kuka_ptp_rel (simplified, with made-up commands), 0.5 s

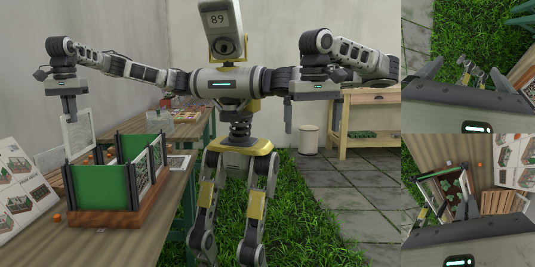R joints 112 36 -103 58 -75 99 -2, 558 -296 322, 0 1 -100, 39 -92 0, 4. L joints 116 79 -96 115 -77 106 -113, 350 361 292, 0 0 -100, 50 -87 0, 110. Torso joints 395. Base. Camera 1095 456 457, -85 -48 -23, -48 87 -5

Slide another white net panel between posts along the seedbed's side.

R: PTP_REL {A1 -1.33, A2 1.05, A3 -0.18, A4 2.07, A5 -0.48, A6 -1.78, A7 0.87}
R: GRIP(0.2)
